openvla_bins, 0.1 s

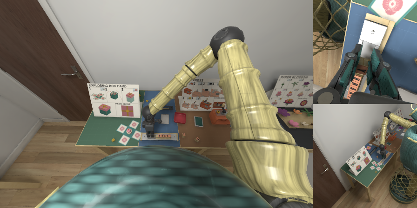R -45 224 783, 0 75 66, 2 -66 75, 21. Base. Camera 819, 0 -62 -78

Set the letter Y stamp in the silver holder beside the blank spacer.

128 128 128 128 128 128 38 128 128 128
